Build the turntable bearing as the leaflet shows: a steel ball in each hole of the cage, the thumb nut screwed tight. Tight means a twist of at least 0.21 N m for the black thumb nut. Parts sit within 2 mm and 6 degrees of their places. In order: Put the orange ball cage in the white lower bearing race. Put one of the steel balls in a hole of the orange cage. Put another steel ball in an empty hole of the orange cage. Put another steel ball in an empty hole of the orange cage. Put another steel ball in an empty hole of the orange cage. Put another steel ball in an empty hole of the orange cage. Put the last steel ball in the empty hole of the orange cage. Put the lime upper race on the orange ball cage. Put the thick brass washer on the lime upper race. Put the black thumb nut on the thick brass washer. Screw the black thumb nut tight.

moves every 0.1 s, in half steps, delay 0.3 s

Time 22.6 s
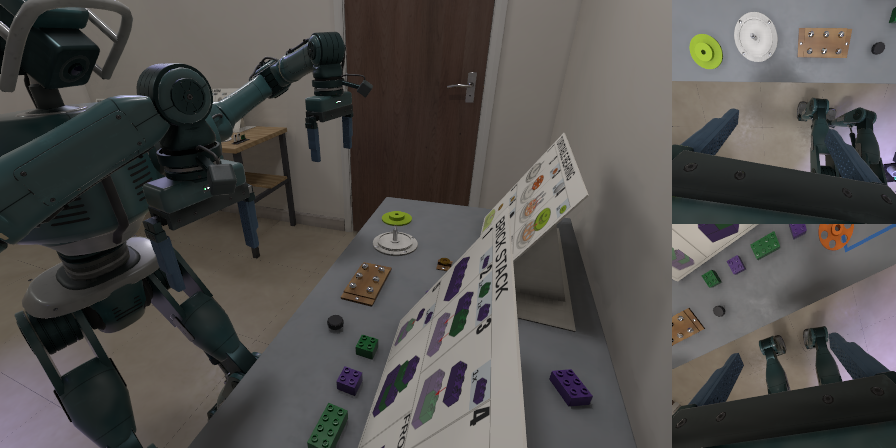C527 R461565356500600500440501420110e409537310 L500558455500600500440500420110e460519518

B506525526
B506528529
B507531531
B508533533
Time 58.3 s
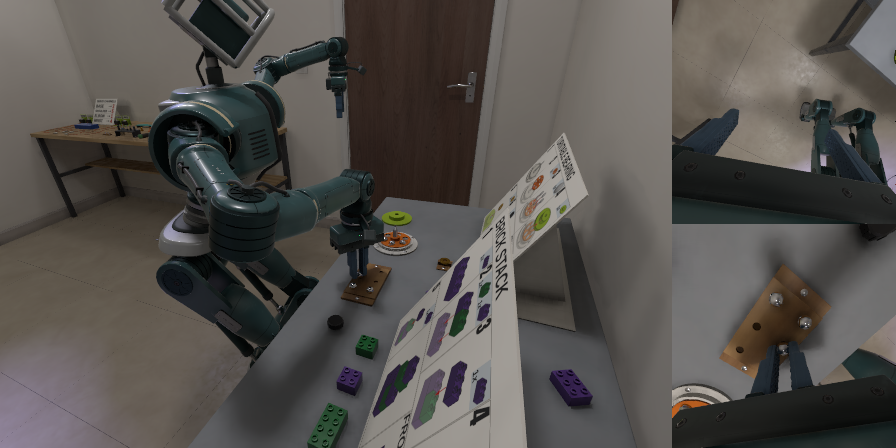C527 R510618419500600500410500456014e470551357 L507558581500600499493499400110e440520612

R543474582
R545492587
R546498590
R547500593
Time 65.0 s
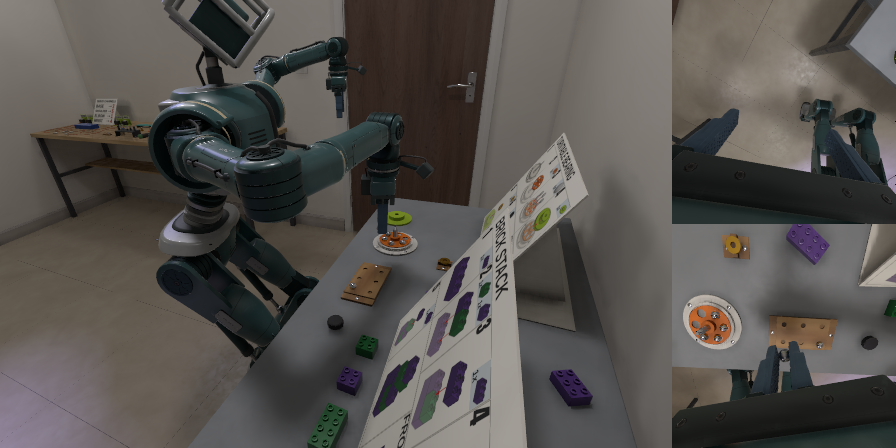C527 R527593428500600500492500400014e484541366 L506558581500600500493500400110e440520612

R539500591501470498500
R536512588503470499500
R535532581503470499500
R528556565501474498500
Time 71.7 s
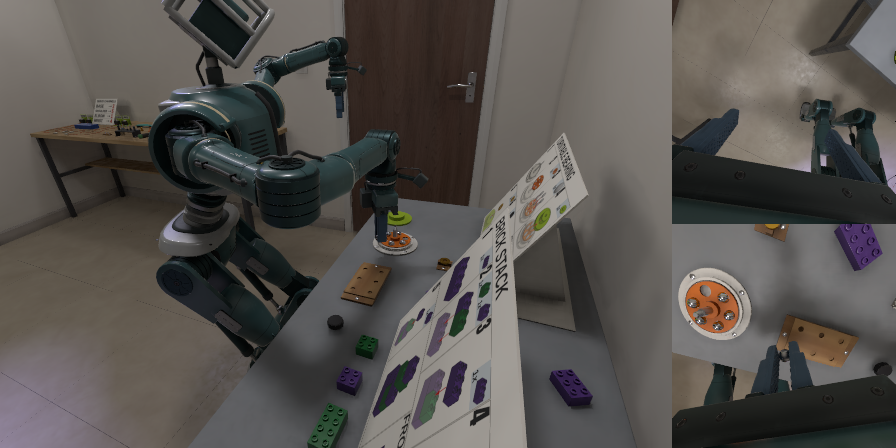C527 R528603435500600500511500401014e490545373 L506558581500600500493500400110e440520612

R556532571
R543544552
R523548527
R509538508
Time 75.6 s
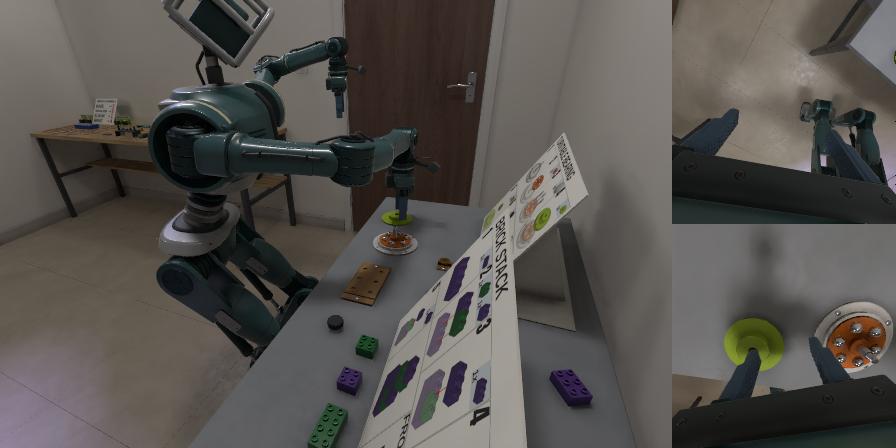C527 R545613486499600500497500400062e509551420 L507558581500600500493500400110e440520612

hold
R499500502
hold
hold
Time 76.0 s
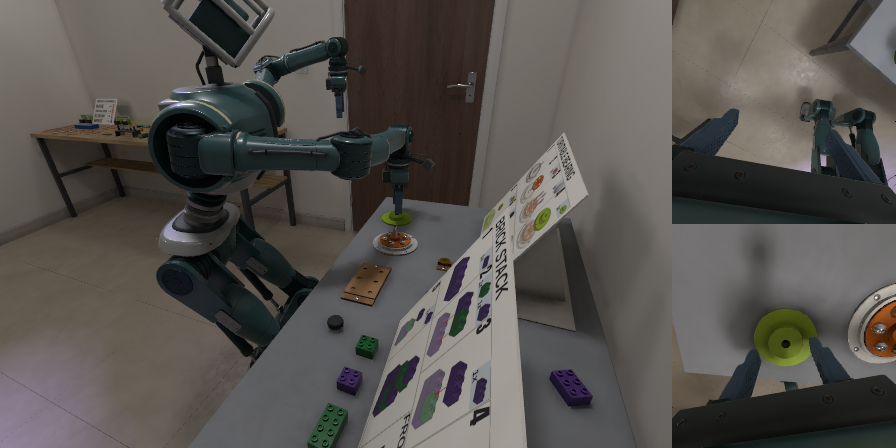C527 R545614496500600500492500400062e508552430 L507558581500600499493499400110e440520612

hold
R500516496
R501532494
R500534496
R499526497
R500514500
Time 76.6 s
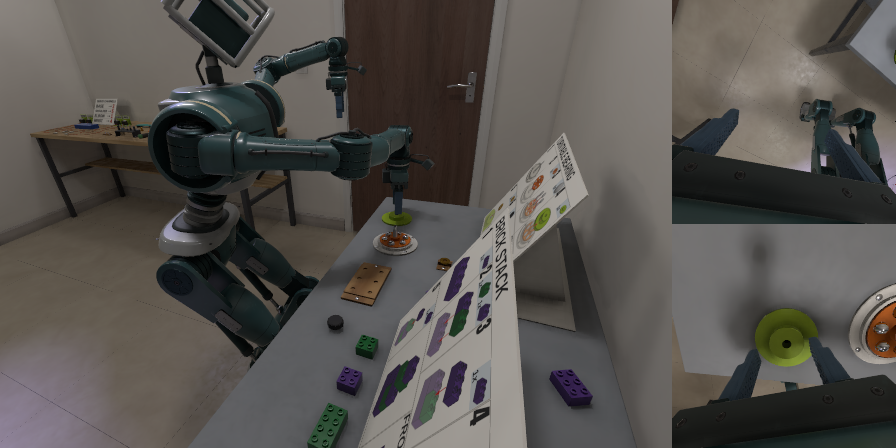C527 R545615496500600500492500400062e508553430 L506558581500600499493499400110e440520612

R500504500
R500500500
hold
R500500500500500500460
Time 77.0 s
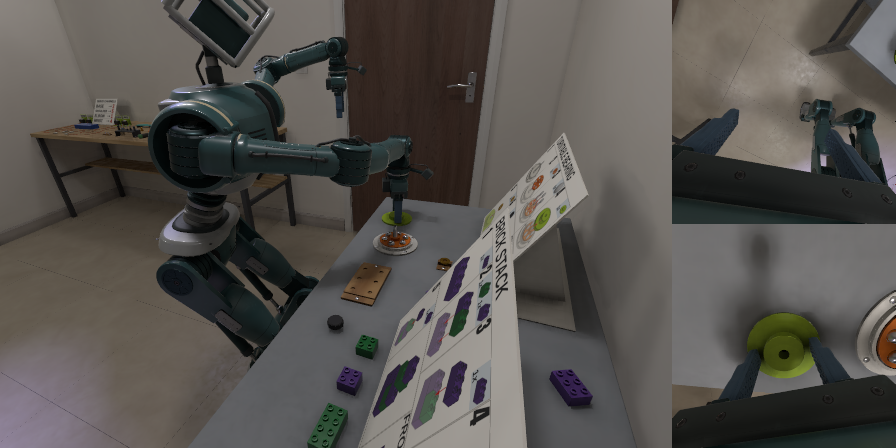C527 R544621495500600500492500400062e508556430 L507558581500600499493499400110e440520612

R500500500500500500460
R500500500500500500460
R500500500500500500460
R500500500500500500490
R500500500500500500490
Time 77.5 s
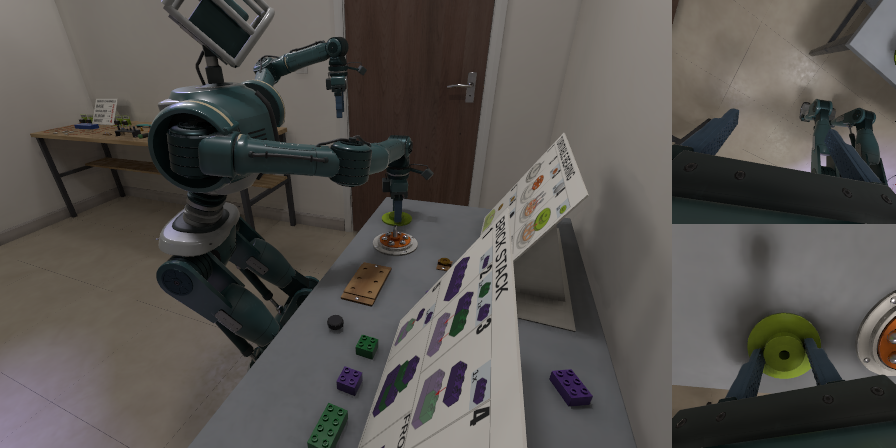C527 R544621495500600500492500400047e508556430 L507558581500600499493499400110e440520612

R500496500500500500490
R499472497
R499448488
R494436464
R489438436
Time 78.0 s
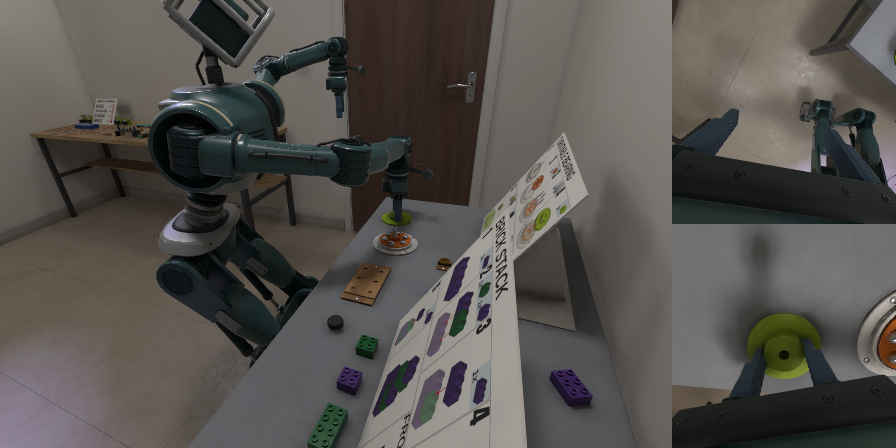C527 R544620495500600500492500400046e508555429 L507558581500600499493499400110e440520612

R483456414
R480478402
R480490397
R479494399
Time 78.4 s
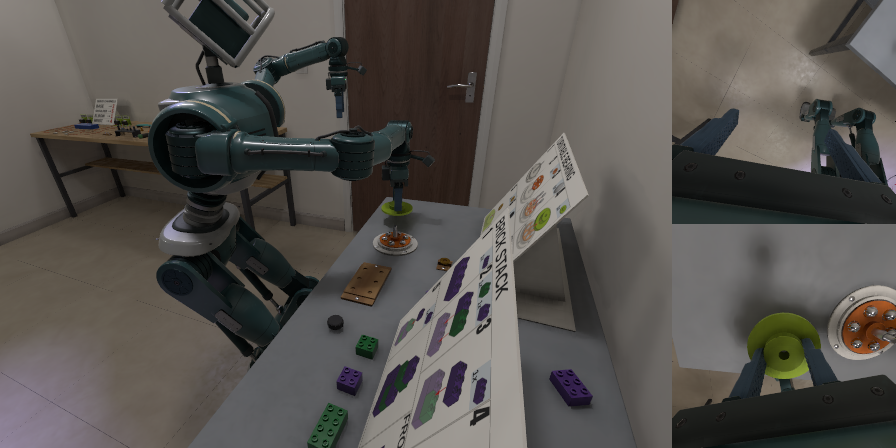C527 R543607485501600500492500400046e508548415 L507558581500600499493499400110e440520612

R483496420
R487496444
R493498471
hold
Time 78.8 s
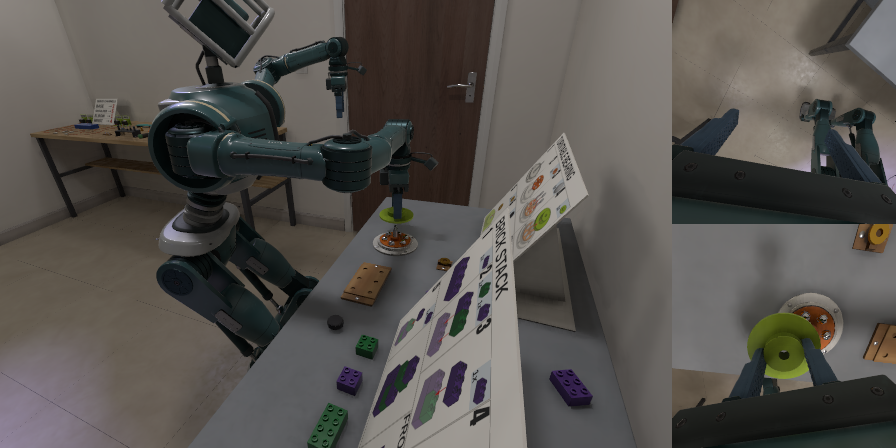C527 R539605466501600500492500400046e505547398 L507558581500600499493499400110e440520612

hold
hold
hold
R500502500
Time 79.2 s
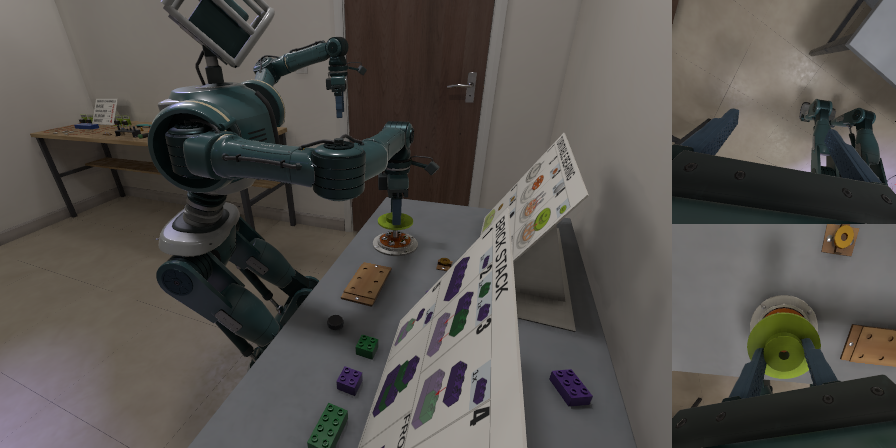C527 R537604458500600500492500400046e502547391 L507558581500600499493499400110e440520612

R500506500
R500510500
R500510500
R500510500
R500510500
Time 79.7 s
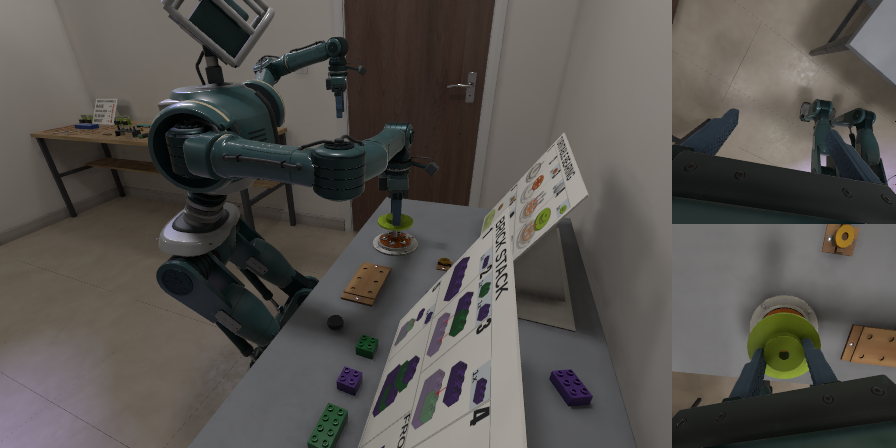C527 R537605458500600500492500400046e502547391 L507558581500600499493499400110e440520612

R500512500
R500512500
R500510500
R501510498
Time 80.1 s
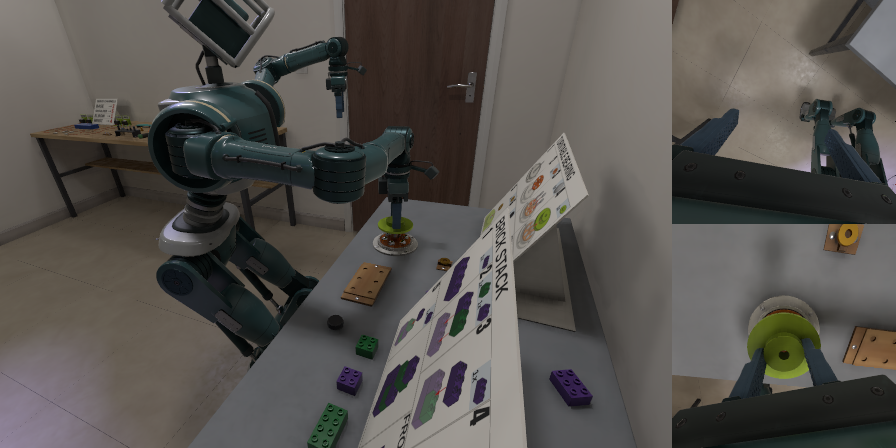C527 R537608458500600500492500400046e502549392 L507558581500600499493499400110e440520612

R501512498
R500512500
R500512500
R500510500
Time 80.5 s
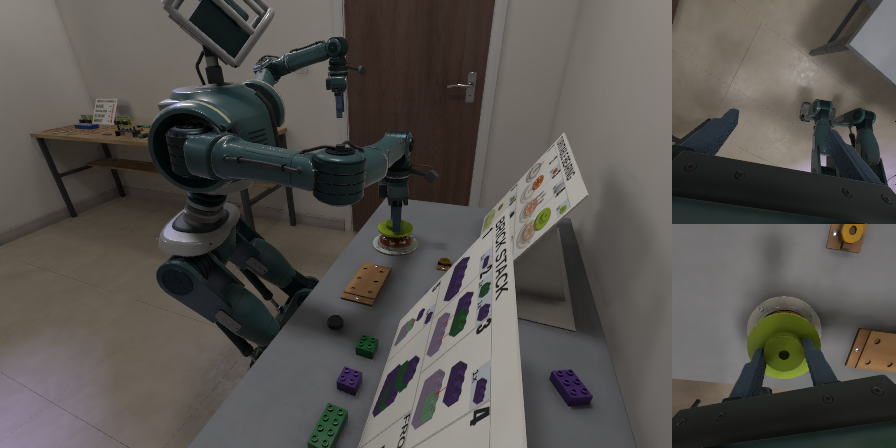C527 R537610458500600500492500400046e502550391 L507558581500600499493499400110e440520612

R500510500
R500510500
R500510500
R500506500
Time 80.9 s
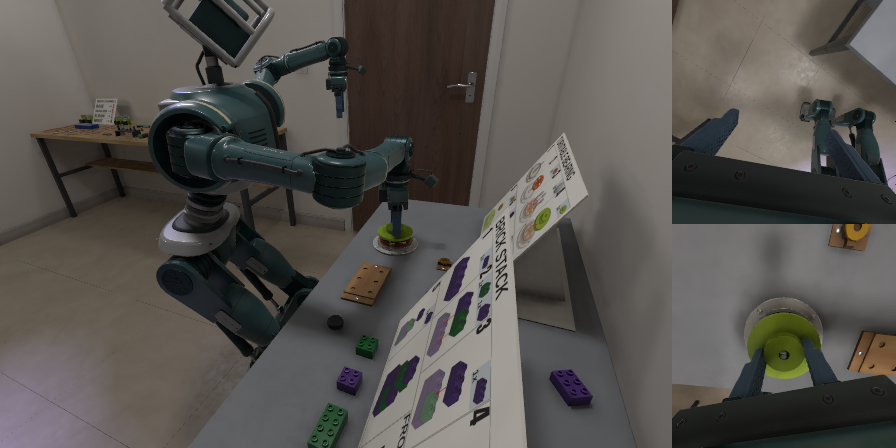C527 R537613458500600500492500400046e502551392 L507558581500600499493499400110e440520612

hold
hold
R500500500500500500514
R500500500500500500510
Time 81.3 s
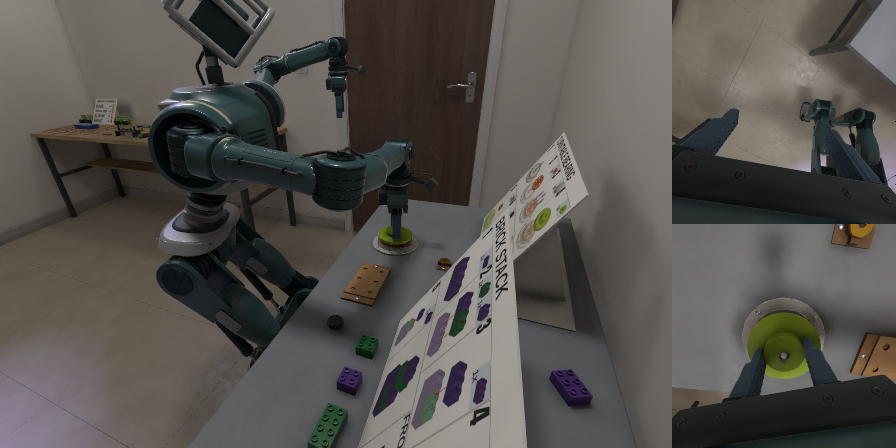C527 R537615458500600500492500400046e502552392 L507558581500600499493499400110e440520612

hold
hold
hold
hold
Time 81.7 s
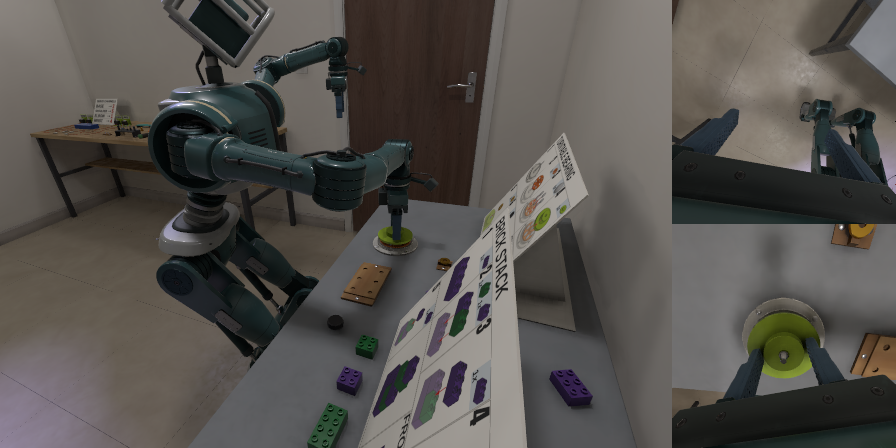C527 R537615458500600500492500400056e502552392 L507558581500600499493499400110e440520612

R503472499
R507442494500502500500
R520426478500508500500
R537426460499514502500
R555446439499522502500
R566478429500526500500
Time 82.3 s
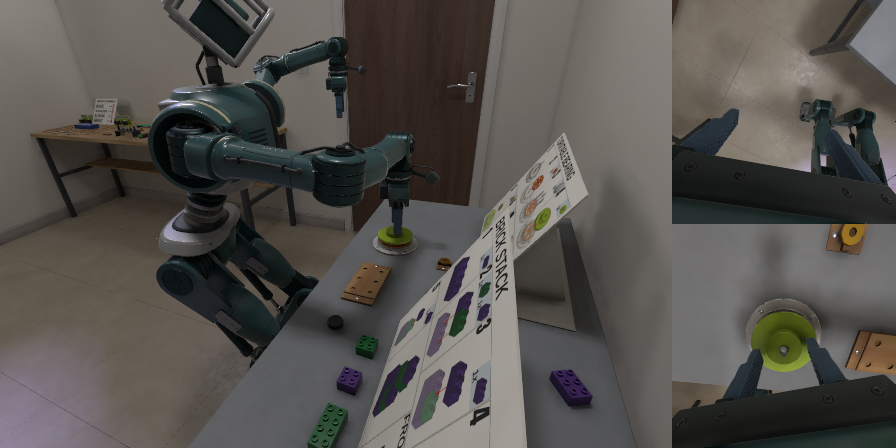C527 R539606457500600500491500400056e502547391 L506558581500600499493499400110e440520612

R574500421500530500500
R570518424500528500500
R555550439500526500500
R539576456498522499500
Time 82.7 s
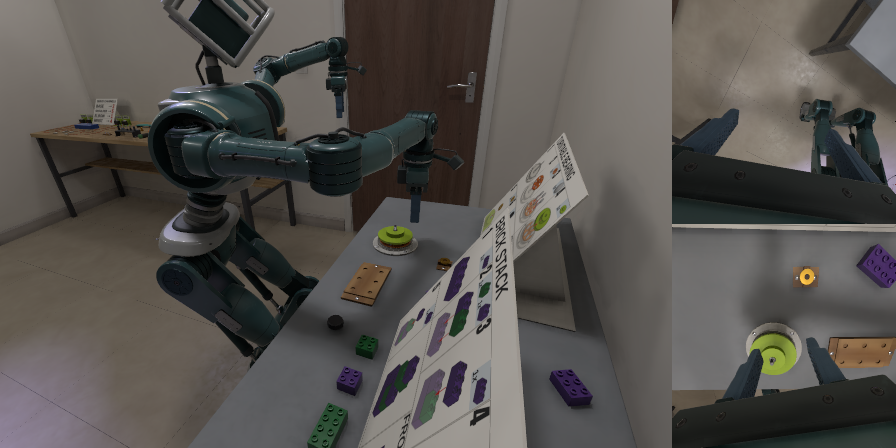C527 R552597443500600500474500403056e500544388 L506558581500600499493499400110e440520612

R522576475498512499500
R508558492
R503532499499500497500
R500510500
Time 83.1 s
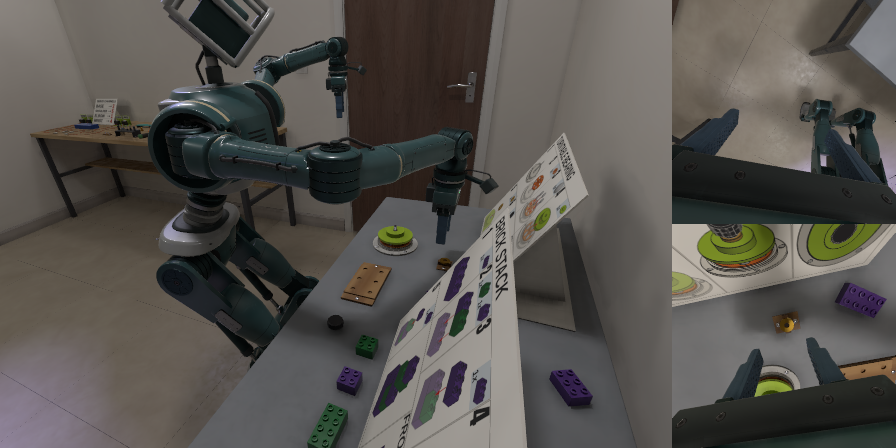C527 R563609431499600500457499410056e501550389 L507558581500600499493499400110e440520612

R499502502
hold
hold
hold
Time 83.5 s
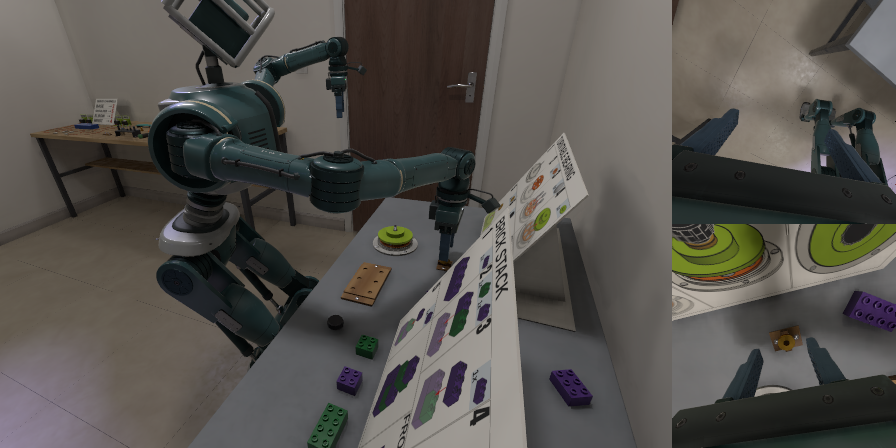C527 R563614431500600500456500410056e501551389 L507558581500600499493499400110e440520612

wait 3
R499514497500500500480
R498526495
R498528495
R502520496
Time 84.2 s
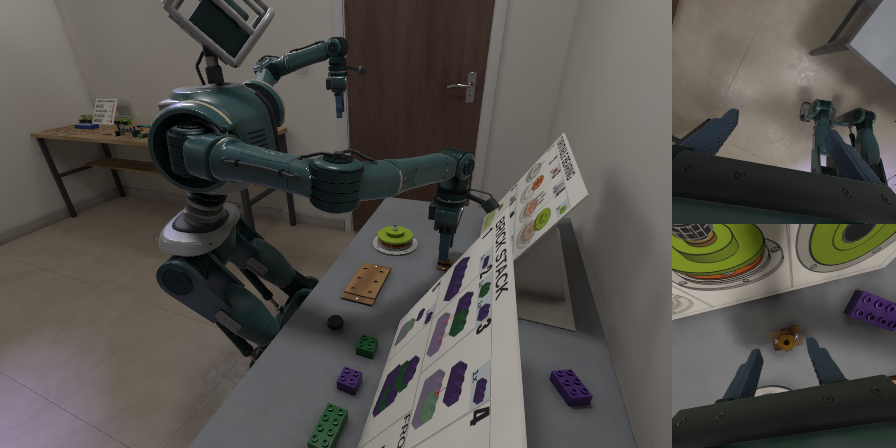C527 R563616431500600500457500410052e501552389 L506558581500600499493499400110e440520612

R501512498
hold
hold
hold
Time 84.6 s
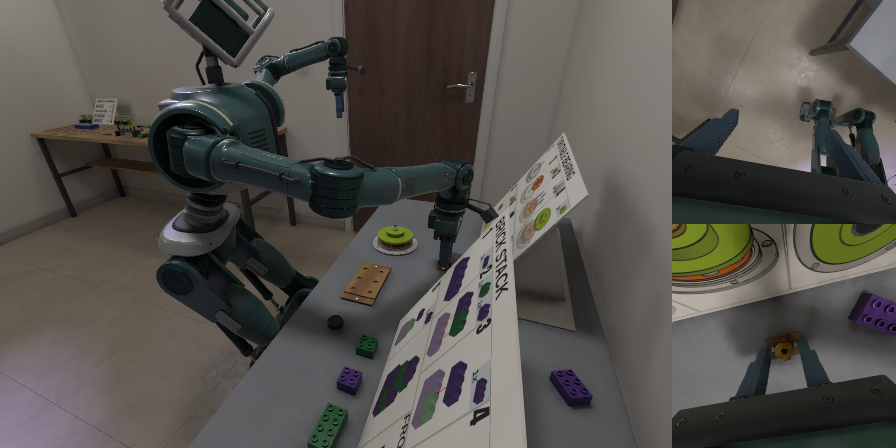C527 R563620430500600500456500410036e500554389 L507558581500600499493499400110e440520612

R500500500500500500464
hold
hold
hold
hold
